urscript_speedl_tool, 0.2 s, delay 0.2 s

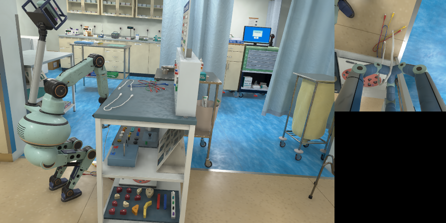R -485 897 2035, 0 100 1, 30 -1 95, 0, tips 0 -9 132, 6 5 133, -4 4 132. Base. Camera 1336, 2 33 94, 100 -7 0

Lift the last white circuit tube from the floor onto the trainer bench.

speedl(in_tool([0.000, 0.000, 0.000, 0.00, 0.00, 0.00]), a=5)
rq_move(255)
set_thumb([0.000, 0.000, 0.000])
set_index([0.000, 0.000, 0.000])
set_middle([0.000, 0.000, 0.000])
set_base([0.000, 0.000, 0.00])
